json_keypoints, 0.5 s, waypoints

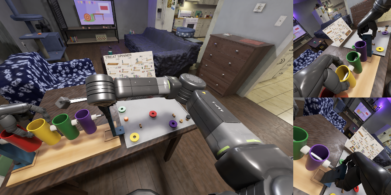R 470 9 209, 0 -2 -100, 100 1 0, 29, tips 15 16 124, 15 75 126, 6 45 63, -10 43 56, -22 42 51. L 466 252 228, -10 -22 -97, -82 57 -5, 45, tips 15 -15 124, 24 -75 125, 6 -76 126, -10 -43 56, -22 -42 51. Base. Head -21 37. Camera 122 -30 580, 69 -29 -67, -36 -93 4
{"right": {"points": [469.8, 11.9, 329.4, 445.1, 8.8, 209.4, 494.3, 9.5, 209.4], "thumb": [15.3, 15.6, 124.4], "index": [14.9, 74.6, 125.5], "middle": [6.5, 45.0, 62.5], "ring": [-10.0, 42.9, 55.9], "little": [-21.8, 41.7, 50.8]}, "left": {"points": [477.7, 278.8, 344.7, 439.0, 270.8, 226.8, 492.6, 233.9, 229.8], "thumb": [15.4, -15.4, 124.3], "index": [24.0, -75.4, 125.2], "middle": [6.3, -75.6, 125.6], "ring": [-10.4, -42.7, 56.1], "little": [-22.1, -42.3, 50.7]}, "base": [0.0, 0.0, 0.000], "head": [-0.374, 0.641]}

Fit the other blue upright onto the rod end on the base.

{"right": {"points": [468.8, 48.8, 329.4, 451.7, 45.9, 209.4, 486.0, 46.4, 209.4], "thumb": [15.3, 37.6, 119.4], "index": [17.9, 51.6, 119.5], "middle": [6.5, 44.2, 63.1], "ring": [-10.1, 43.1, 55.8], "little": [-21.4, 41.7, 50.7]}, "left": {"points": [477.6, 278.9, 346.1, 445.2, 266.6, 228.6, 486.4, 238.2, 230.9], "thumb": [18.0, -38.2, 120.2], "index": [23.1, -64.2, 123.2], "middle": [6.2, -64.5, 123.0], "ring": [-10.7, -42.4, 55.9], "little": [-21.7, -42.2, 50.6]}, "base": [0.2, -0.1, 0.000]}
